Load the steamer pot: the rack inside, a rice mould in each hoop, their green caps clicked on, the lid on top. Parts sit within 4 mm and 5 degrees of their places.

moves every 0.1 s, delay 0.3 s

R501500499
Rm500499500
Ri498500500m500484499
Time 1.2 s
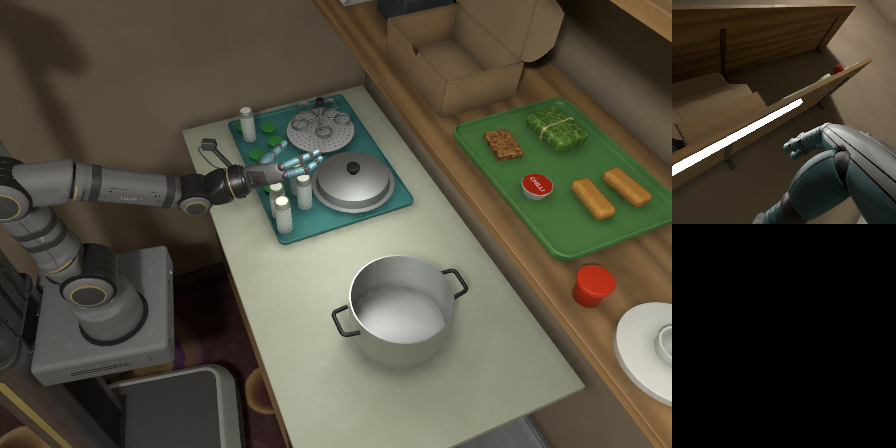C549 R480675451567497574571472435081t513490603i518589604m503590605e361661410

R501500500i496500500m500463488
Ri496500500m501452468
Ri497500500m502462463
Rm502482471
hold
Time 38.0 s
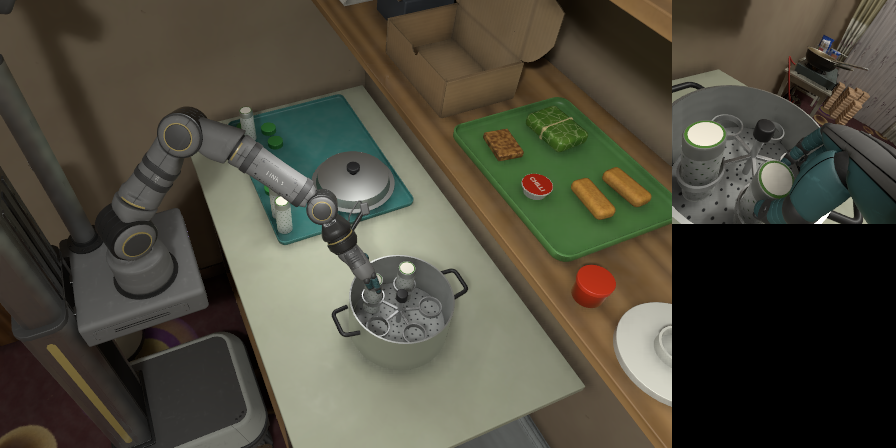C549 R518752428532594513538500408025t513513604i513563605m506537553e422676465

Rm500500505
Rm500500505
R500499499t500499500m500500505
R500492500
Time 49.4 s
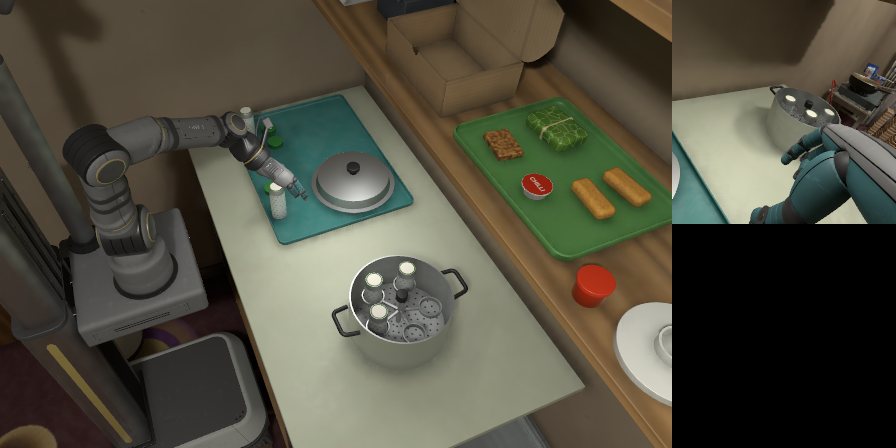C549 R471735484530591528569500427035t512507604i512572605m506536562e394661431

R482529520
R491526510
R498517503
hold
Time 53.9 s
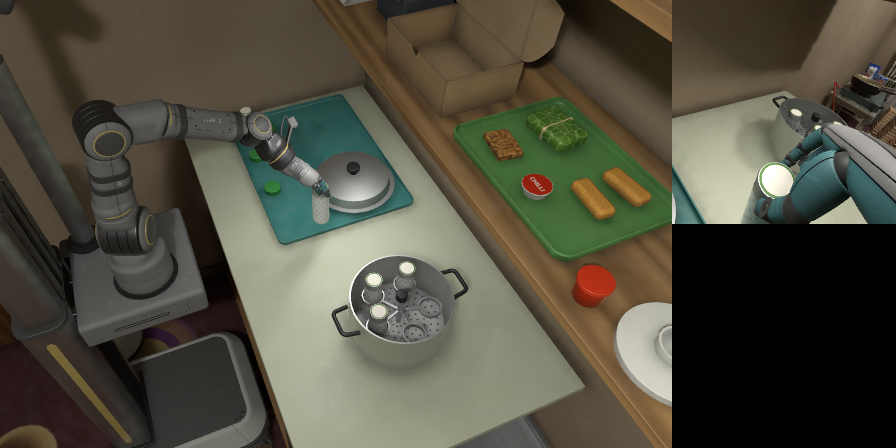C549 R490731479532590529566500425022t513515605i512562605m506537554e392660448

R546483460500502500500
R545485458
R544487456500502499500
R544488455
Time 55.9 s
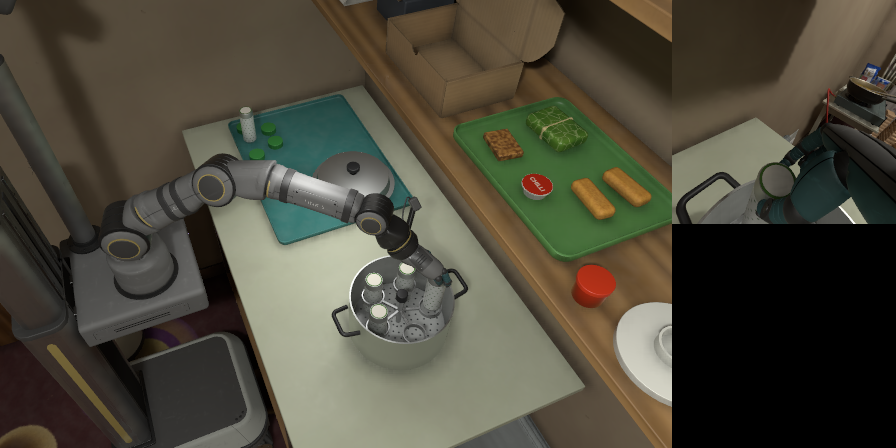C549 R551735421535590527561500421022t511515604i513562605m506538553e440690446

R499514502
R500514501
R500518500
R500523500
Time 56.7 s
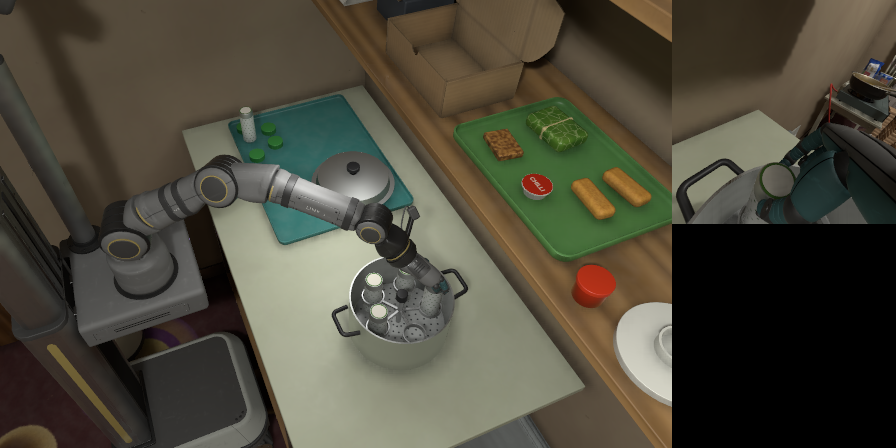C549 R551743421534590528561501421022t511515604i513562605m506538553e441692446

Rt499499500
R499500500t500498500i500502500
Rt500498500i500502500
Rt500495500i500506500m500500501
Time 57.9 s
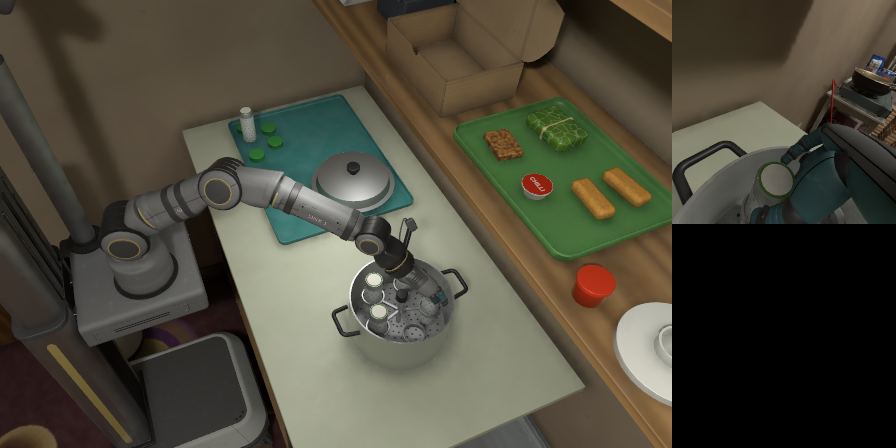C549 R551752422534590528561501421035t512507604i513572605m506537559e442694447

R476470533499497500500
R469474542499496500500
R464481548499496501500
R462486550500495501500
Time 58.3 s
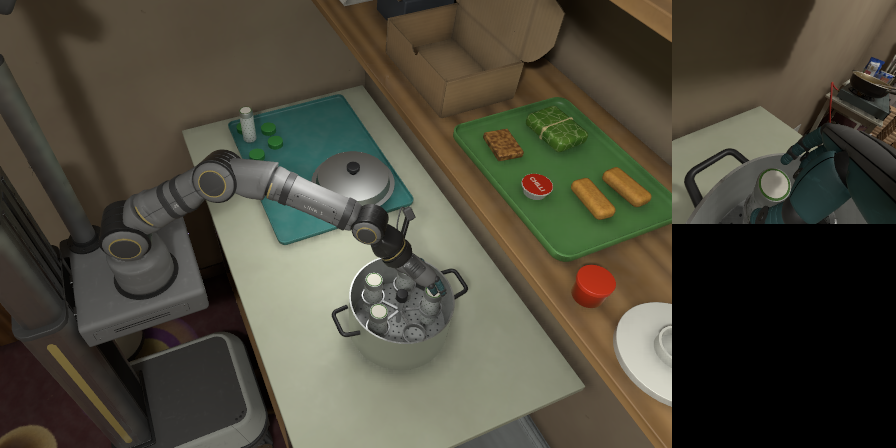C549 R548744425534590528561501421035t512506604i513572605m506537562e439688449

R462490551500495501500
R462492551500494501500
R462495552499494501500
R462497552499493501500
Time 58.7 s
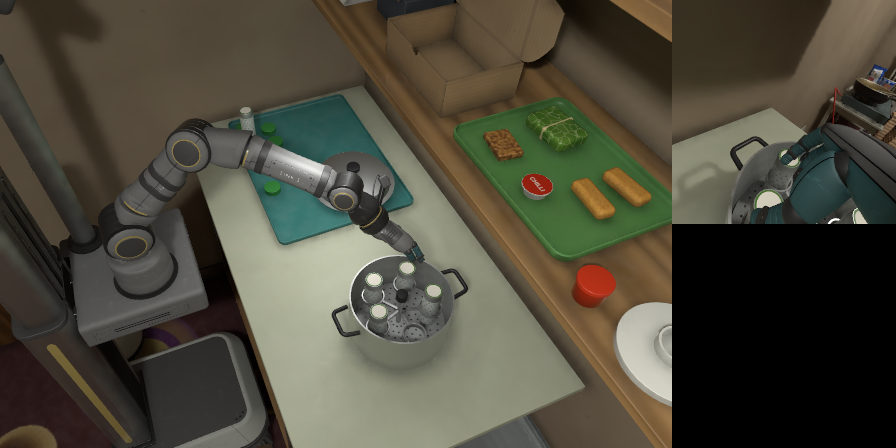C549 R536736441533590528565500424035t512506604i513572605m506537562e426676458

R462498552499493501500
R462498551500493501500
R462499551500493501500
R462499552499492501500
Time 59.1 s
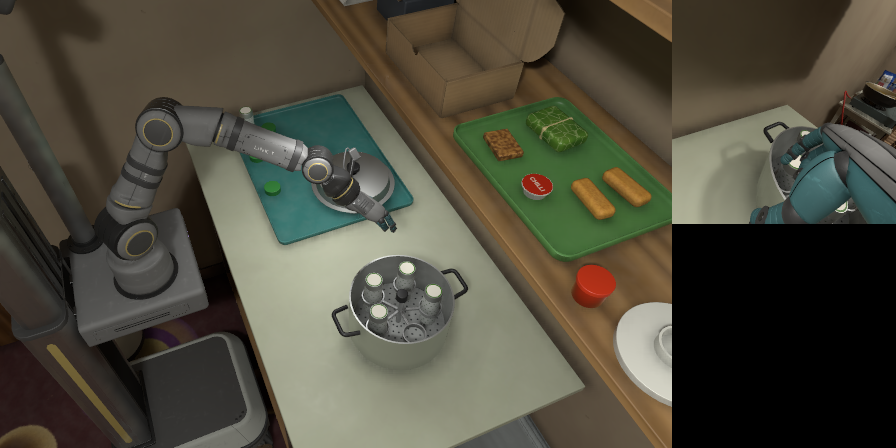C549 R523734457531590530570500429035t512506604i513572605m506537562e412669464

R462499552499492501500e470495506
R462499552499492501500
R462499552500492501500
R463499552499492501500
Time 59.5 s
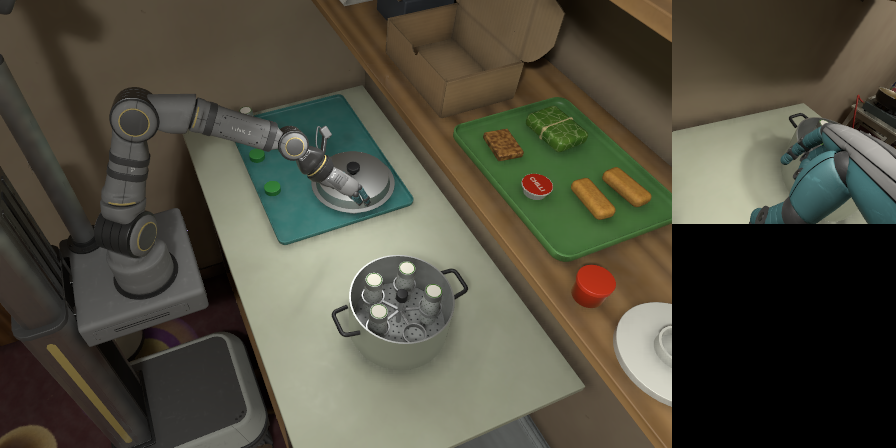C549 R508733476527591532576500435035t512506604i513572605m506537562e399665466

R463499552499492501500
R463499552499491500500
R462499552500491500500
R462499551500492501500
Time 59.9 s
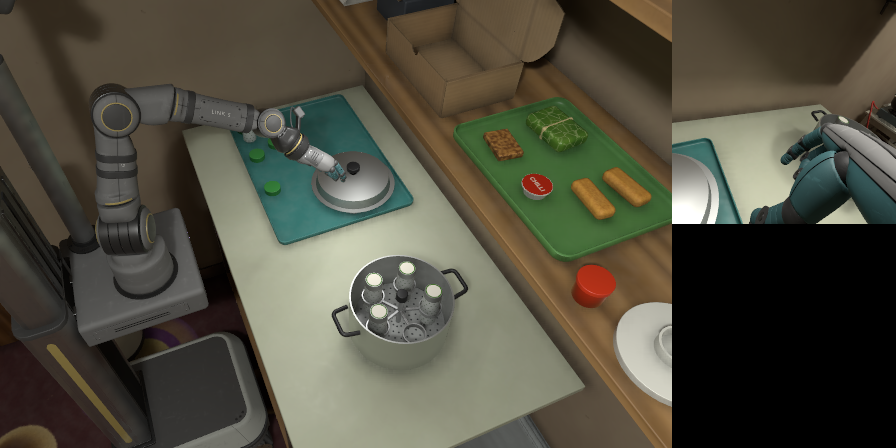C549 R494733495524591534582500443035t512506604i513572605m506537562e390664467

R462499551500492501500
R462499551499492501500
R463499551499492501500
R463499552499492501500
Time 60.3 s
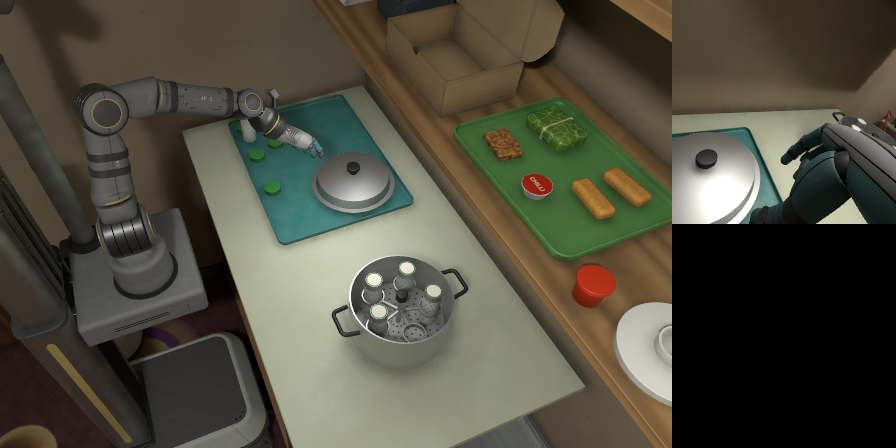C549 R478733516519592535588499453035t512506604i513572605m506537562e383665469

R463500551500493501500
R462500551500493500500
R462502551500493500500
R463503551500494500500
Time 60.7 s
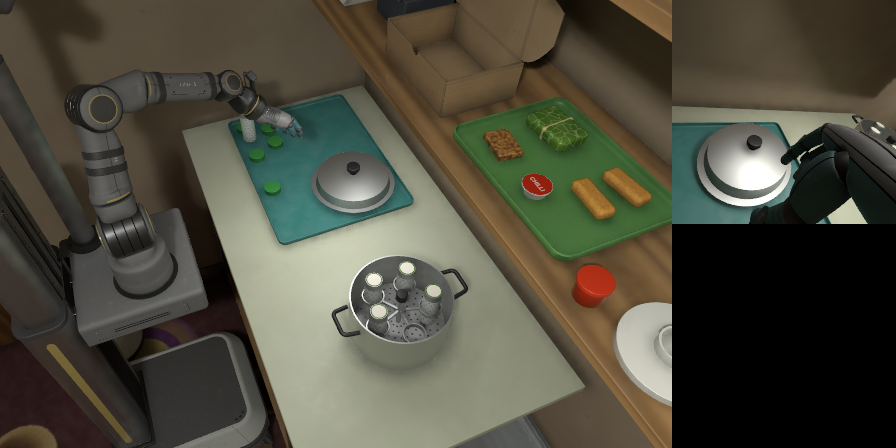C549 R463732535515592535593499462035t512506604i513572605m506537562e378667473

R464506551500494501500
R463508550500494501500
R464513549500495501500
R465517547500496500500
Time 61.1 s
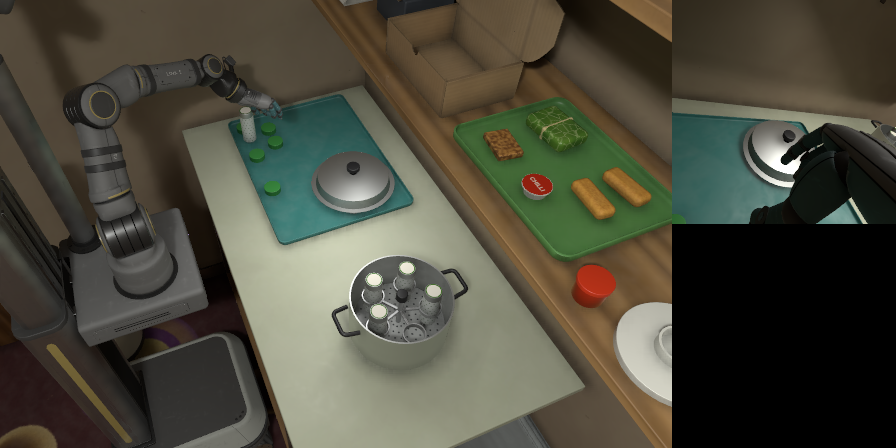C549 R449733553512592536595499470035t512506604i513572605m506537562e373672479

R471524541500497500500
R477529532500497500500
R487528519
R494524509
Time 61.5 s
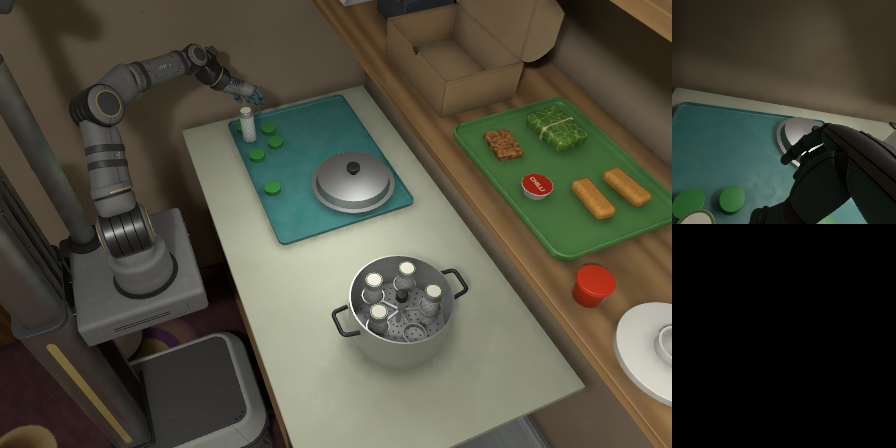C549 R436736569510593536597500475035t512506604i513572605m506537562e371680489

R499514502
hold
hold
hold
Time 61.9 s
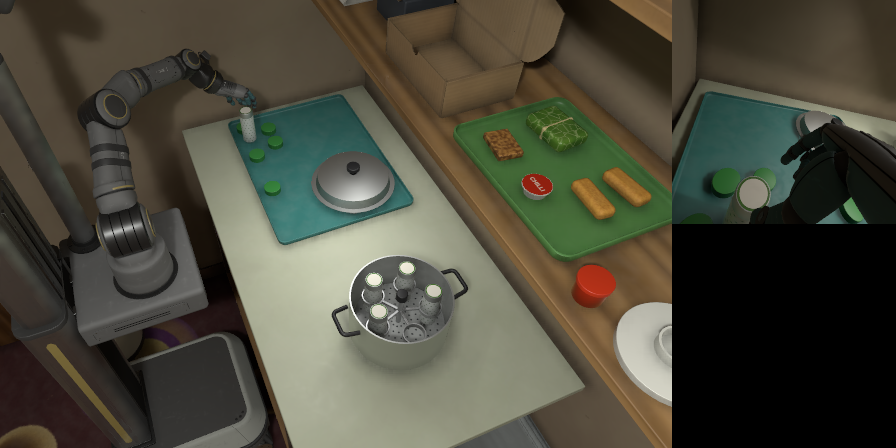C549 R428746580509593536598499478035t512506604i513572605m506537562e370689495

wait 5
R502505500501500501500
R502511502
R503517505
R503518507t500503500i500497500
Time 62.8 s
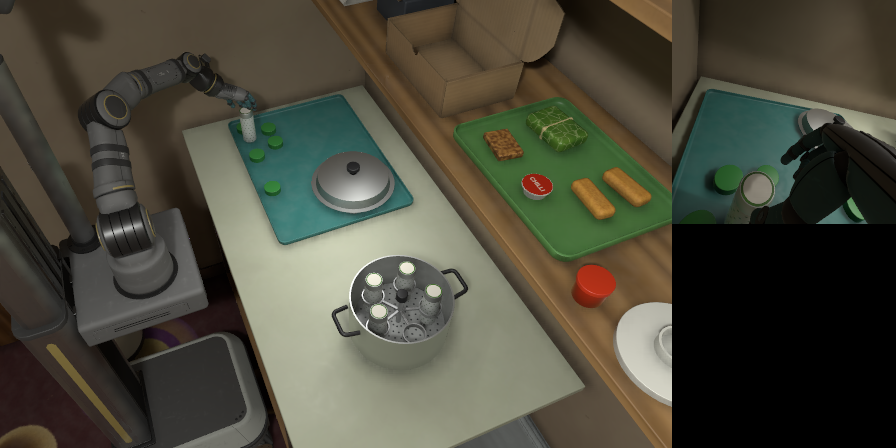C549 R428749580509593536598499478035t512506604i513572605m506537562e370689495

R503514505t500506500i500495500
R501508503i500495500
R501503501t500505500i500495500
Rt500504500i500495500
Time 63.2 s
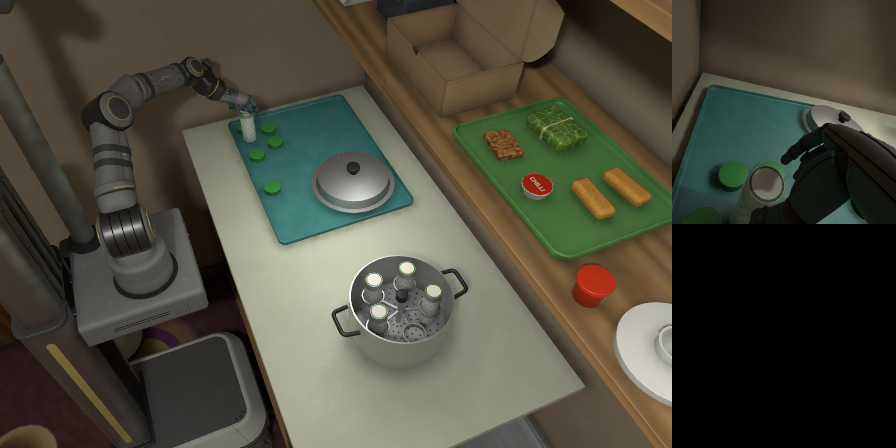C549 R428754582508593537598500478035t512507604i513571605m506537562e370692497

R501500499t500504500i500495500
Rt500504500i500495500
Rt500500501i500499500
Rt500506499i500494499m500500499
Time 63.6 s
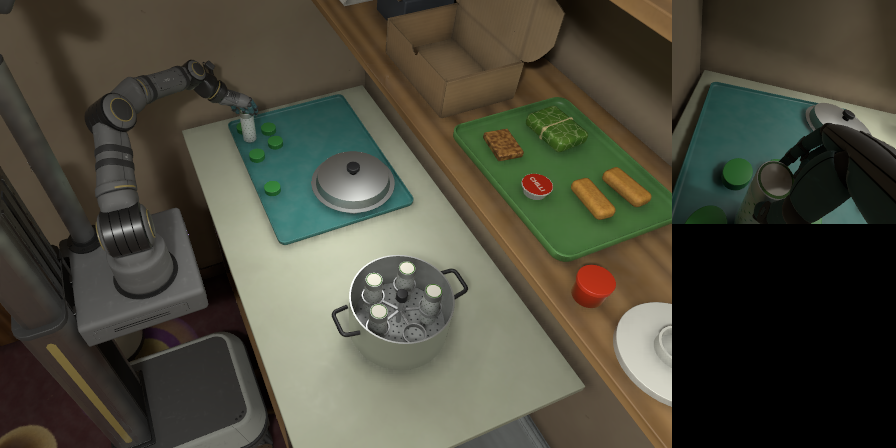C549 R428756583508593537598500478026t513512604i513565605m506537562e371694498

Rt501513498i501488498m500500497
R501498499t501517496i502484496
R501491499t501516497m500500497
R503482497t501517497i502483496m500500497
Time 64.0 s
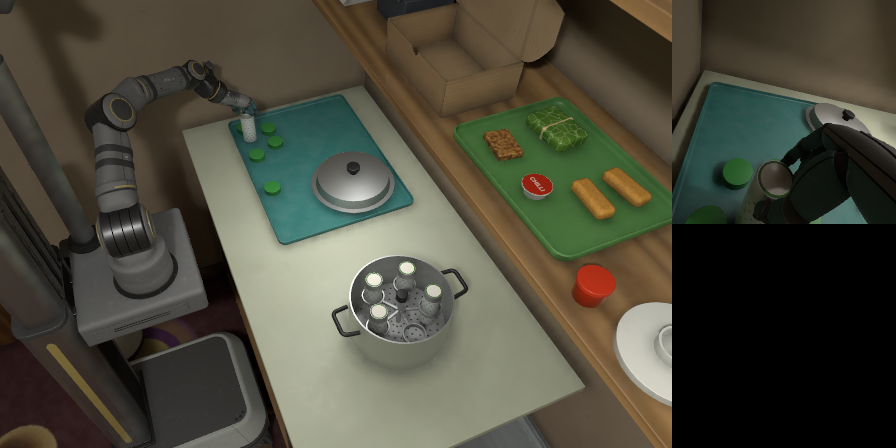C549 R428756583508593537598500478024t513513605i513563605m506537562e371694498

R508470489
R515463479m500500497
R523462466500501500500
R530466457500502500500
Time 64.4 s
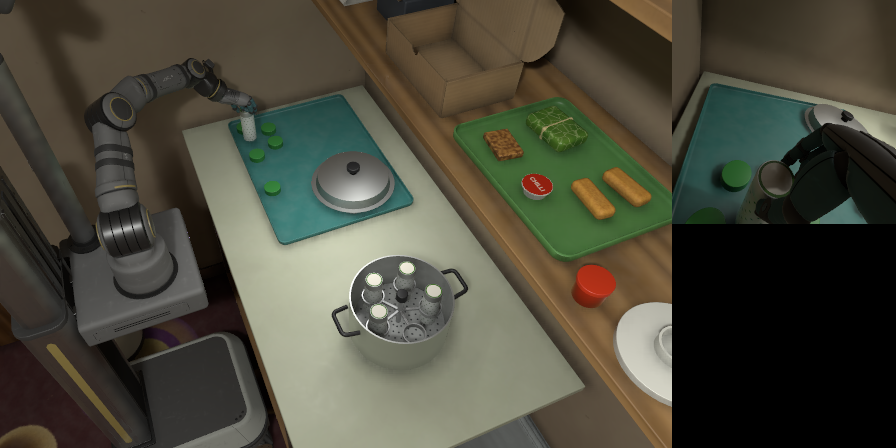C549 R429754583508593537598500478022t513515604i513562605m506537559e371692498

R534472451500503500500m500500498
R536477448500504500500
R537482446499504500500
R537485446499505500500m500501498
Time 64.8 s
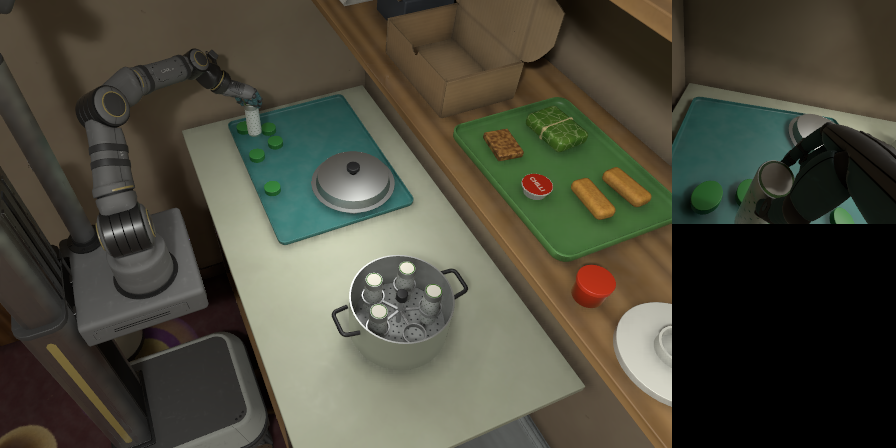C549 R436741573508593537597500477022t513515605i513562605m506537556e372682490

R537487445500505500500
R537488445500505500500
R538490444500505500500
R537491445499505500500
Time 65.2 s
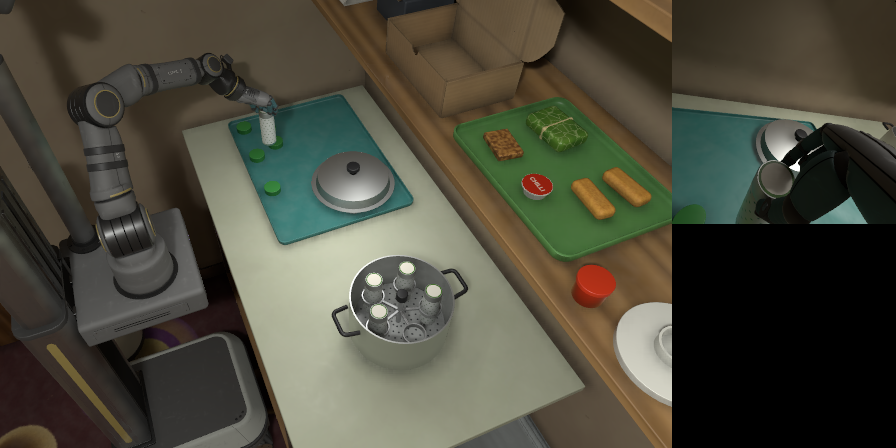C549 R450734554510593536596500473022t513515605i513562605m506537554e375672479

R537491444499505500500
R536491444500505500500
R536492443500506500500
R536492443500506500500
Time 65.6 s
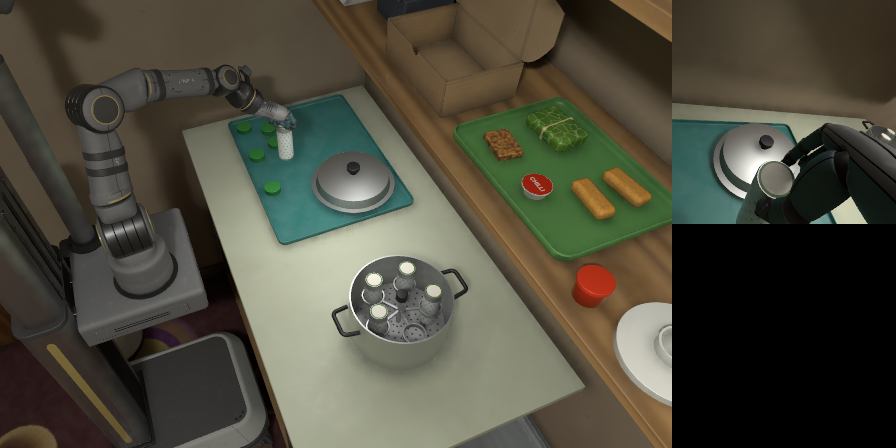C549 R464730534512593536594500467022t513515605i513562605m506538553e380665470

R536492443500506500500
R536491443500506500500
R535492443500506500500
R534492443500506500500
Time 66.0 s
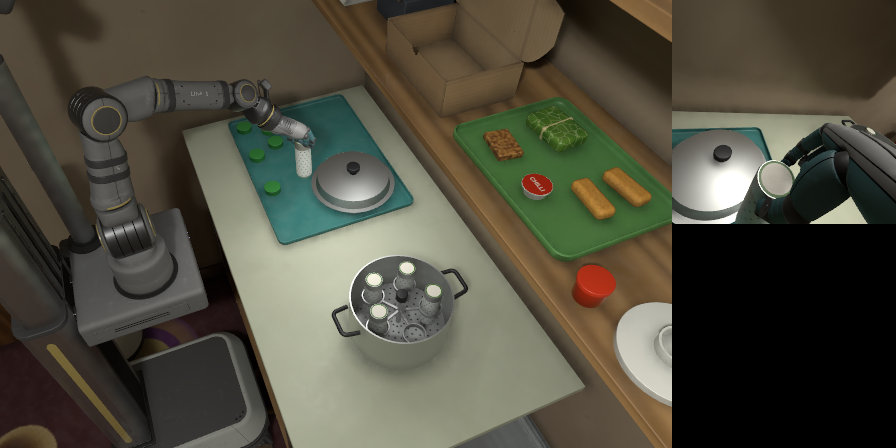C549 R477728514514593535592501461022t513515605i513562605m506538553e386662460

R534492442500506500500
R534491442500506500500
R533492442499506500500
R533492442499506499500
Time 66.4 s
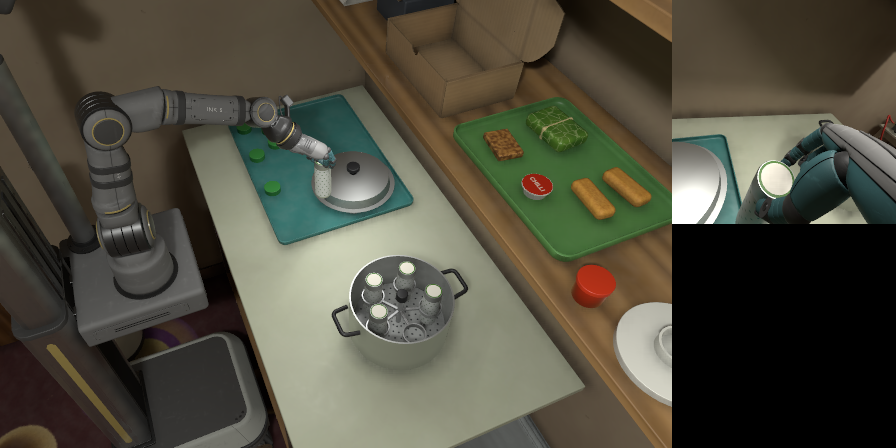C549 R490725494517593534589501454022t513515605i513562605m506538553e390661454

R532492442500506499500
R532492441500506500500
R532492441500506500500
R532492440500505500500
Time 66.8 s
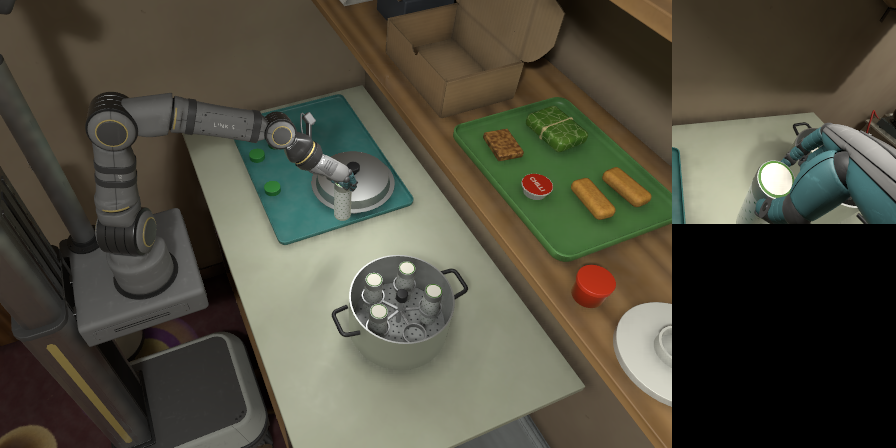C549 R501722475518593533586501448022t513515605i513562605m506538553e395661455

R532492440500505499500
R531492439500505499500
R530492439500505500500
R530492439500505500500
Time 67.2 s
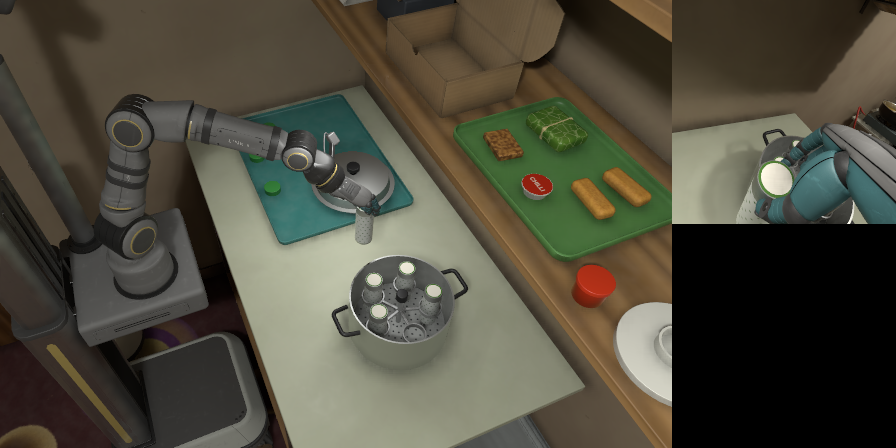C549 R515719452521593531581501442022t513515605i513562605m506538553e405664457

R530495439500504500500
R529500440500504499500
R527511443500503499500
R525522449499503499500
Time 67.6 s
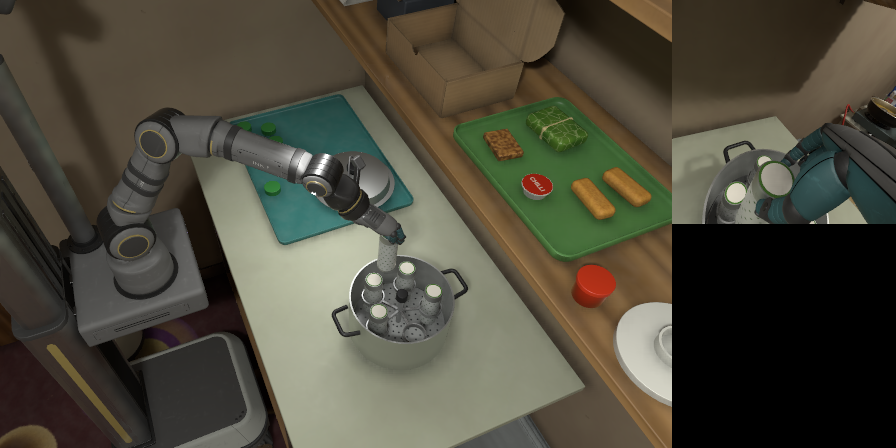C549 R526716430523593530578501437022t513515605i513562605m506538553e419670453

R519534462
R513540475500502499500
R506537487
R502529494
